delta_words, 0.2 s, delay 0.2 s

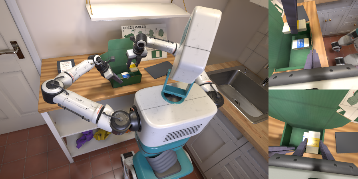R 46 643 871, -13 94 31, 92 -1 39, 54. L -32 709 776, 57 79 24, 38 0 -93, 3. Base. Camera 767, 7 71 70, 100 -9 0

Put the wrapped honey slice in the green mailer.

R left 31 down 55 near 9 cw 1 close 2 L tipaway 0 close 3 B500500500
